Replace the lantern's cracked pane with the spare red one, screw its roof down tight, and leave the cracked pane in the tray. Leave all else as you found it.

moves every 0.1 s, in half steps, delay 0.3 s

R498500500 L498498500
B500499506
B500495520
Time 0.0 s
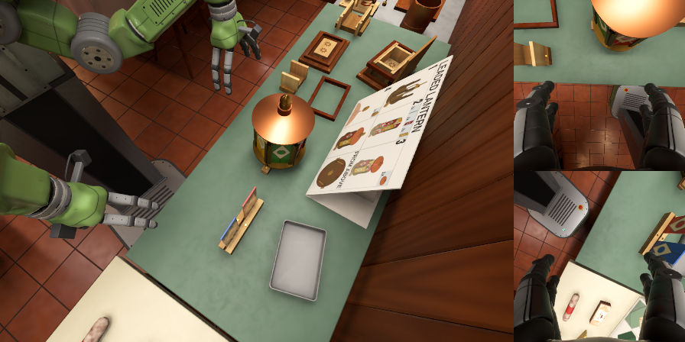C565 R426624282510599510600490500126t518426647i518574647m482574647r482426647e351590295 L484624384513599493449501414126t518574647i518426647m482426647r482574647e408595373

B501490538
R496498499 B502485552
B502484560
B502484561
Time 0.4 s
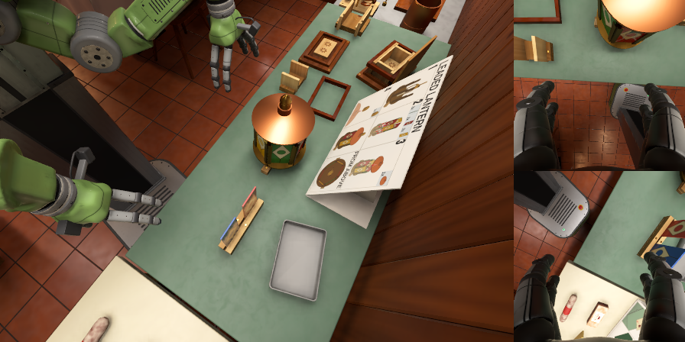C565 R429624285509599511599491505126t518426647i518574647m482574647r482426647e353590294 L481624390514599493453500411126t518574647i518426647m482426647r482574647e405595374

B501486553
B501489539
B500495520
hold
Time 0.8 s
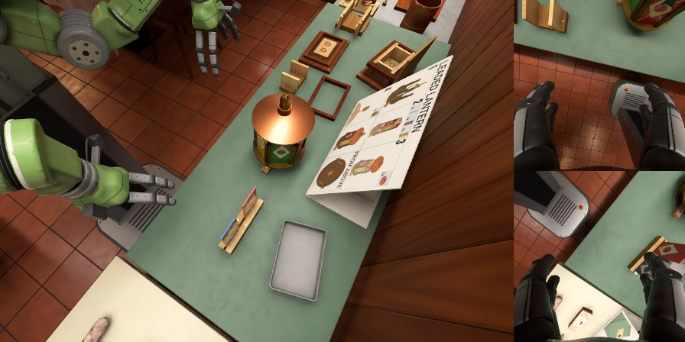C565 R434624292507599512597490522126t518426647i518574647m482574647r482426647e359590289 L468624404515599496469501405126t518574647i518426647m482426647r482574647e396595376

hold
hold
hold
hold
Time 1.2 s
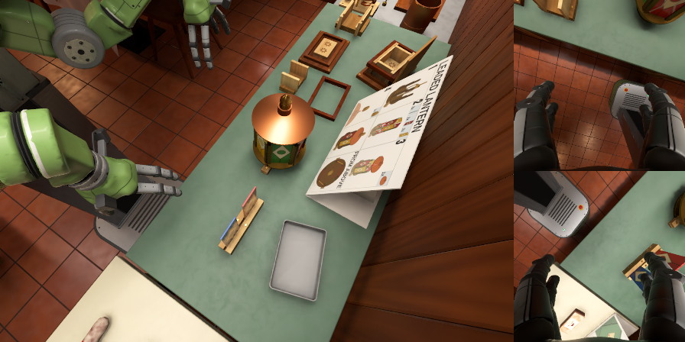C565 R436624294507599512596490526126t518426647i518574647m482574647r482426647e360590288 L465624407515599496473501404126t518574647i518426647m482426647r482574647e394595377

Rt500501500i500499500m500499500r500501500 L510494490504528499500t500499500i500501500m500501500r500499500
Rt500507500i500494500m500494500r500506500 L525490481509558496500t500493500i500507500m500507500r500493500
Rt500512500i500488500m500488500r500512500 L536486475513582495500t500488500i500512500m500512500r500488500
Rt500511500i500489500m500489500r500511500 L544484472513596495500t500489500i500511500m500511500r500489500e528490509
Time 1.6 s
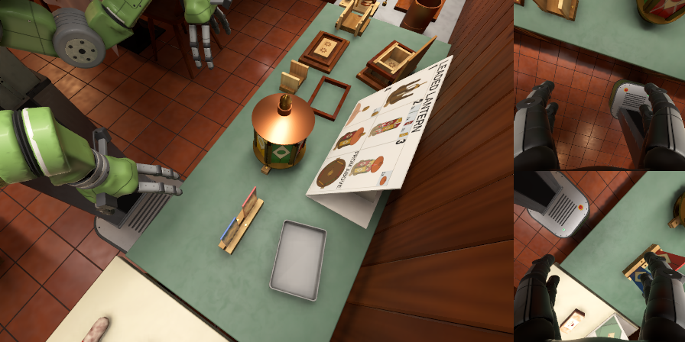C565 R436624294507599512596490525126t518426647i518573647m482573647r482427647e360590288 L466624407515599496465502406126t518574647i518426647m482426647r482574647e395594377

Rt500509499i500490499m500490499r500510499 L547484469515604495500t500491500i500511500m500511500r500489500e534494510
Rt500506500i500489500m500489500r500511500 L547482469515606495500t500494500i500511500m500511500r500489500e536494508
Rt500505500i500489500m500489500r500511500 L547482469515606493500t500495500i500511500m500511500r500489500e536492506
Rt500505500i500488500m500488500r500512500 L547482469517606493500t500495500i500511500m500511500r500489500e537492503
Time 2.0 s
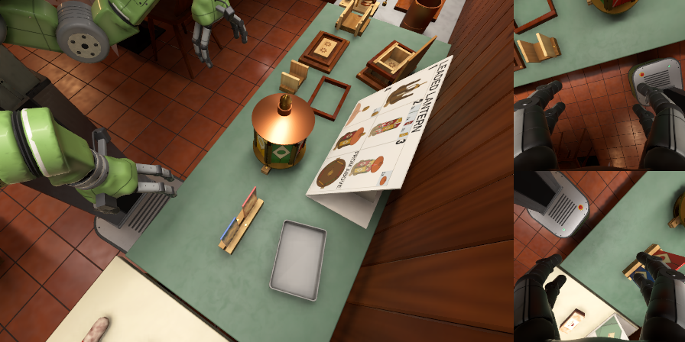C565 R436624294507599512596490525105t518440647i518560647m482560647r482440647e360590288 L475621401515599496414511449105t518560647i518440647m482440647r482560647e401592379

Rt500507500i500489500m500489500r500511500 L545482467517606493500t500493500i500511500m500511500r500489500e539492501
Rt500508500i500489500m500489500r500511500 L544482465517606493500t500492500i500511500m500511500r500489500e539490501
Rt500508500i500488500m500488500r500512500 L542482464517606493500t500492500i500512500m500512500r500488500e536490497
Rt500508500i500488500m500488500r500512500 L538482462517606493500t500492500i500512500m500512500r500488500e534488496
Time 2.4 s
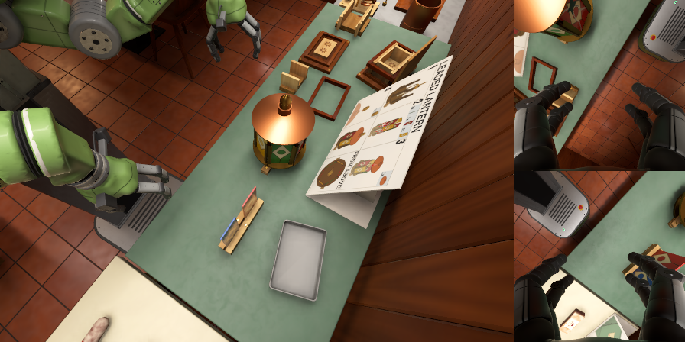C565 R436624294507599512596490525084t518447647i518546647m482546647r482454647e360590288 L486617394516599496405516526084t518553647i518453647m482453647r482547647e409590380

Rt500509500i500495500m500495500r500505500e500502500 L533482459517604495500t500491500i500511500m500511500r500489500e527488493
Rt500509500i500495500m500495500r500505500e502504500 L531482458519606492500t500491500i500505500m500505500r500495500e525486491
Rt500511500 L526480454519606492500t500489500i500504500m500504500r500496500e522488490
Rt500504499i500491498m500491498r500509498 L524480453517606493500t500499499i500503499m500503499r500497499e526492489
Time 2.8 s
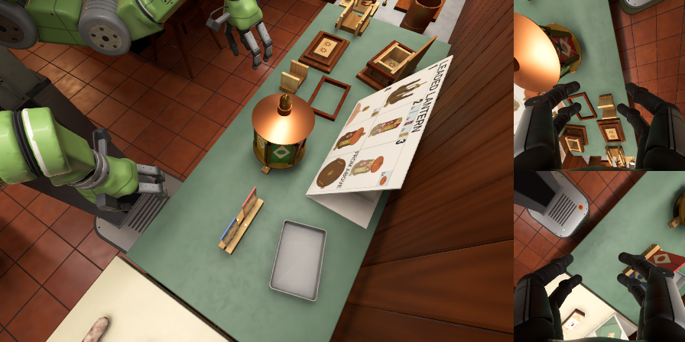C565 R436624294507599512596491525061t518457647i518534647m482534647r482466647e360590288 L495614386517599496453512587060t518543647i518467647m482467647r482533647e416587379

Rt500501500i500499500m500499500r500501500 L523482451517606495500t500495499i500512498m500512498r500488498
Rt500502500i500499500m500499500r500501500 L521482449519606492500t500497500i500501500m500501500r500499500e524488485
Ri500503501m500503501r500497501 L519482448519606492500t500495500e521492484
Rt500503500 L516482446519604492500t500498500i500496500m500496500r500504500
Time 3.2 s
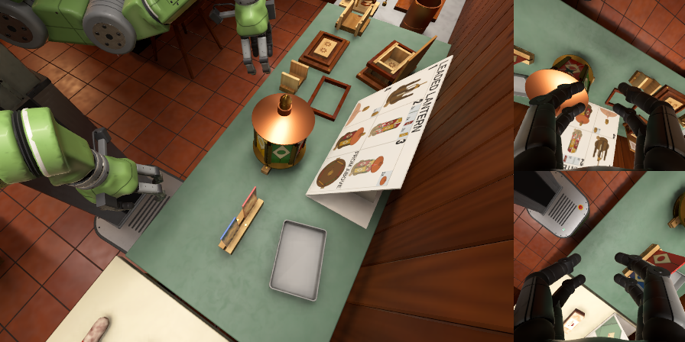C565 R436624294507599512596490526047t518465646i518528646m482528646r482472646e360591288 L501611376517598495529499596047t518536646i518473646m482473646r482527646e421584376

L516482444519604492500t500497500i500498500m500498500r500502500e519488480
L514482444521606492500i500499500m500499500r500501500e519490480
L512482445521606492500e519488480
L512482443519606492500
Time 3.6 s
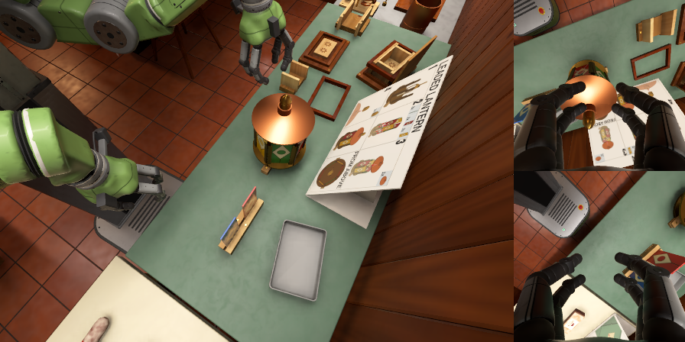C565 R436624294507599512596490526047t518468647i518531647m482531647r482469647e360591288 L505607364519598495587486547043t518531646i518472646m482472646r482528646e425581373

L512482443519604494500e518484478
L510482447519598494500
L509486460515576493500
L505492473509552494500e508496488
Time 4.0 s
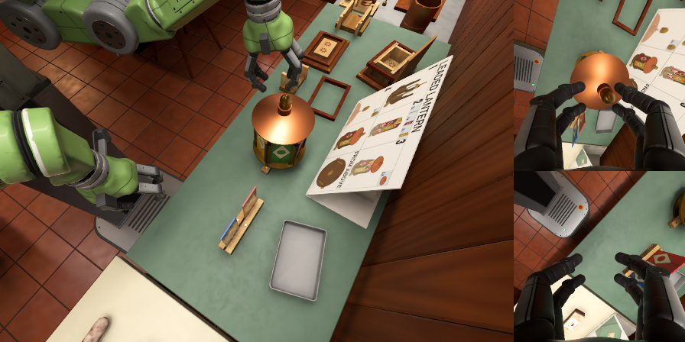C565 R436624294507599512596490525047t518468647i518531647m482531647r482469647e360591288 L508604352519598495593480469042t518529646i518471646m482471646r482529646e429578368

L501494484506530497500e509502492
L499494492502516500500
L497496496500508500500
L498498498500504498500
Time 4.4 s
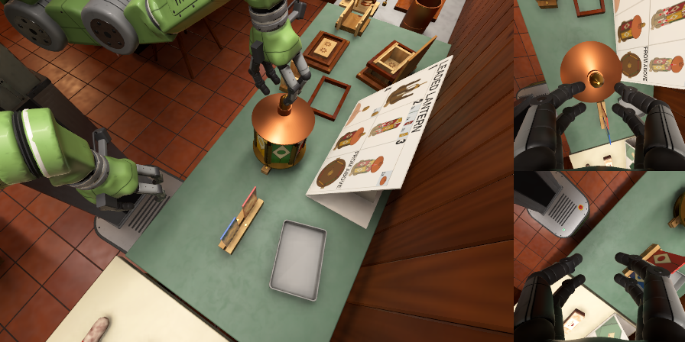C565 R436624294507599512596490526047t518468647i518531647m482531647r482469647e360591288 L510602345520598495571482432042t518529646i518471646m482471646r482529646e431576365

hold
hold
hold
hold
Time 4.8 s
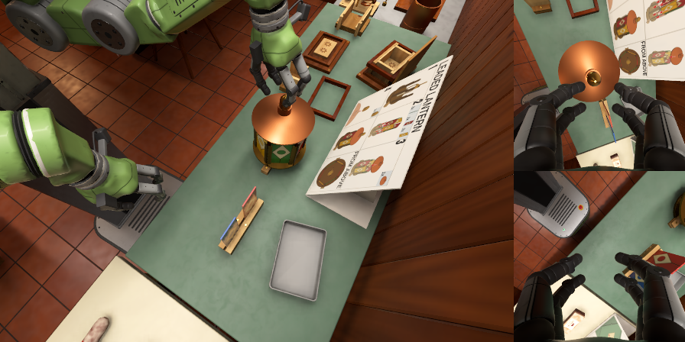C565 R436624294507599512596490525047t518468647i518531647m482531647r482469647e360591288 L510602345521598495568482429042t518529646i518471646m482471646r482529646e431576365

R496498501 L496498501
hold
L496496501
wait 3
L498510500504500509500t500498500i500503500m500503500r500497500
